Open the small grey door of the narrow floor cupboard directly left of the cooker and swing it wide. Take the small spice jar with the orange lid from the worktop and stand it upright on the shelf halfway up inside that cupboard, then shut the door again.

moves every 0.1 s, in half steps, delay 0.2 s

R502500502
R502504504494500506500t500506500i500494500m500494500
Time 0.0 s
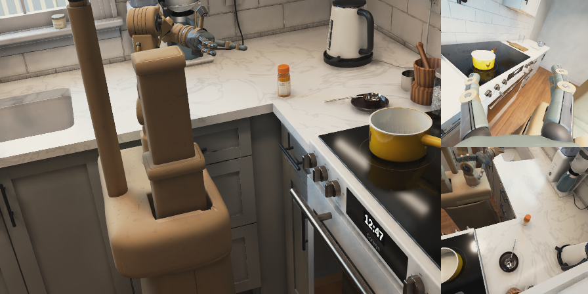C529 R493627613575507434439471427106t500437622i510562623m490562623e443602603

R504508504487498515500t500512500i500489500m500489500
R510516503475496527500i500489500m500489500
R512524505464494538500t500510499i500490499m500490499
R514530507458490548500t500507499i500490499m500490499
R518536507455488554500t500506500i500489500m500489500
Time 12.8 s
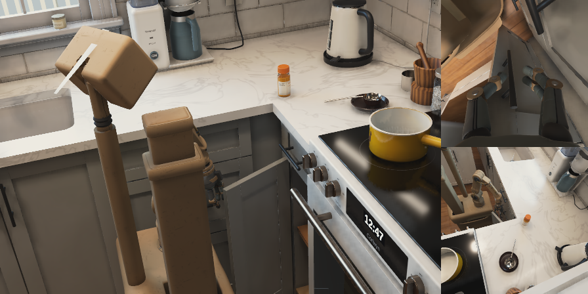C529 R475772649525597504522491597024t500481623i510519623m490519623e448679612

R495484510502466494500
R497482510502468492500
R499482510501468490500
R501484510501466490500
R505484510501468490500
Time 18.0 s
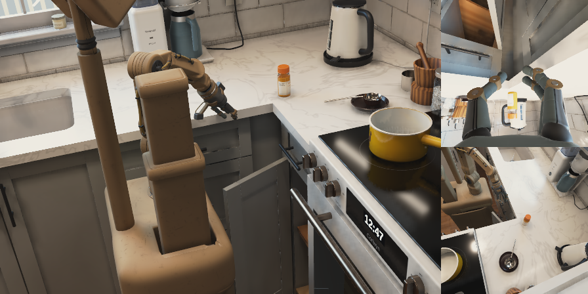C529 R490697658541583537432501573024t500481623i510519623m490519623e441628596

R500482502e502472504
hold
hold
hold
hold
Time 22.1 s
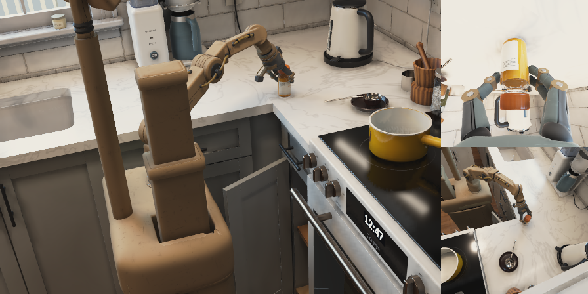C529 R537687695540583540429500570037t500474622i510527624m490525624e477649635

Rt500519494i500485496m500487496
R498496500t500517494
R496482500t500520493i500481495m500485496
R494466496
R489462487500500502500t500519494
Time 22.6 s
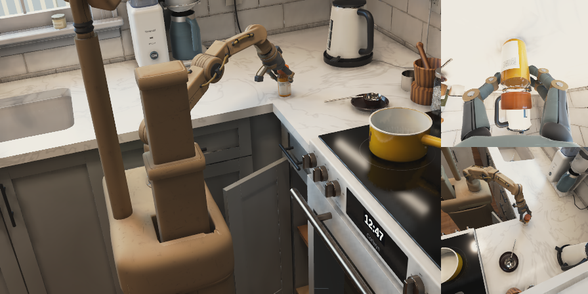C529 R536686695540583540429500570034t500476621i510526623m490523622e477649634

R485466473498504504500
R478478459496508504500
R473492447496510502500
R469498436496510502500
R466502426498512502500
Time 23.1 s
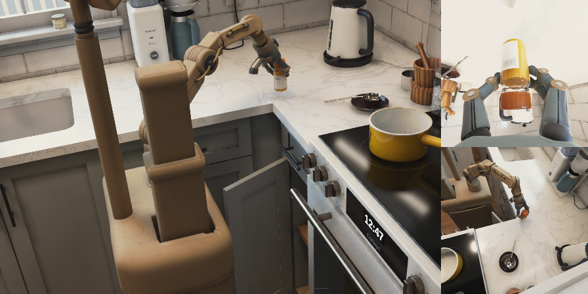C529 R532678687540584537432500573034t500476622i510525623m490522622e474641630

R464510418498516502500
R463516414498516502500
R469528413500518500500
R476540417500518500500
R480546425498518500500
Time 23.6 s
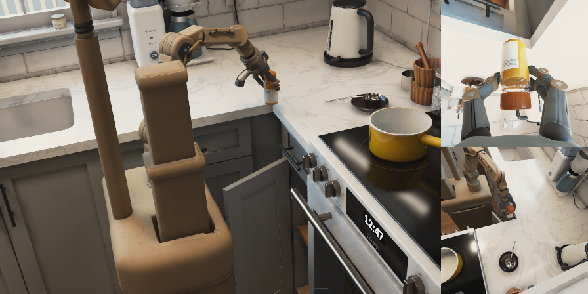C529 R523681665544584532442500581034t500476622i510525623m490522622e460625614

R487546435498516500500
R492536452498512502500
R496524470498508502500
R499512486
R500504496498502500500
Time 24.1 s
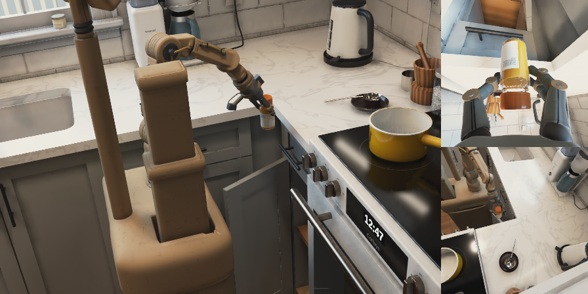C529 R519692647548584526454499589034t500476622i510525623m490522622e452621605

hold
hold
hold
R500504502
R500514502e500516500
R500526502e498530498
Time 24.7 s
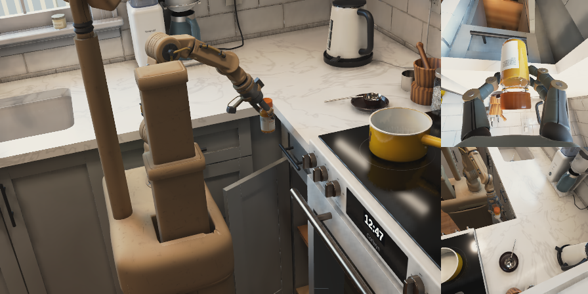C529 R519693646548584524455500589034t500476622i510525623m490522622e452621605

R498534502e498538498
R500542502e500540500
R500550502e504542502
R500548502e502542502
R500544504e502542502
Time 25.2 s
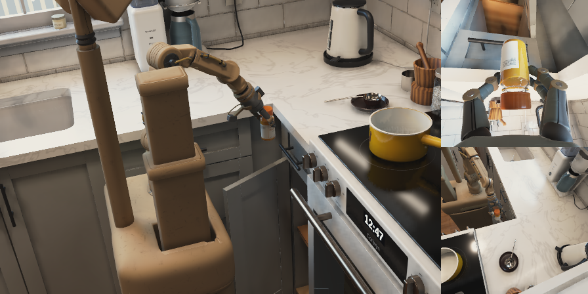C529 R519701646548584524455500589034t500476622i510525623m490522622e452629605

R500542502e500540500
R500538502e498540498
R500540502e500540500
R500540502e500540500
R500540502e500540500
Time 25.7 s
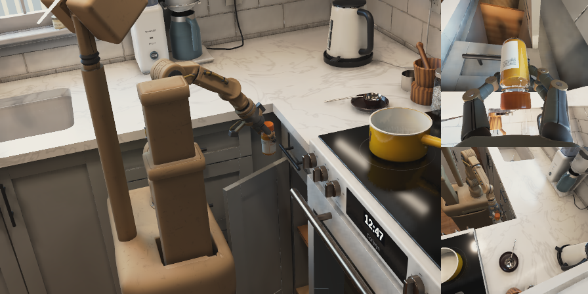C529 R519713646548584524455500589034t500476622i510525623m490522622e453640606

R500536502e498540498
R500538502e498540498
R500540502e498540500
R498540502e498540500
R498540502e500540500
